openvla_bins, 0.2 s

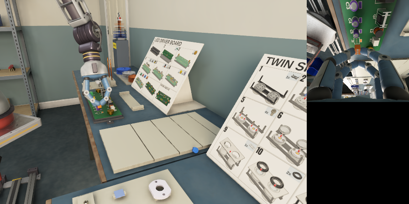R -197 2 733, 15 99 3, 93 -15 34, 8, tips 18 -12 146, 18 12 146, -18 6 144, -18 -5 144. Base. Camera 339, 0 -93 -37

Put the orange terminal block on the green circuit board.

127 135 133 127 124 128 0 128 128 128 128 128 128 128 128 128 128 128 128 128 128 128
